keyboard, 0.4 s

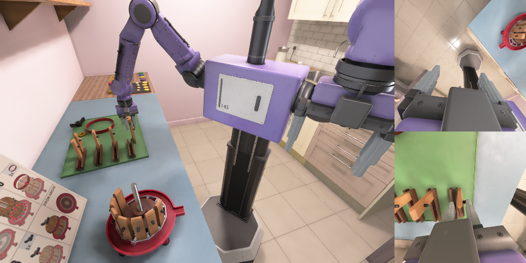R -339 502 787, 1 100 0, 85 -1 53, 27. L 223 200 236, 0 100 0, -81 0 58, 94. Base. Camera 1468, 1 56 83, 100 -2 0

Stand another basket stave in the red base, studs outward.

-
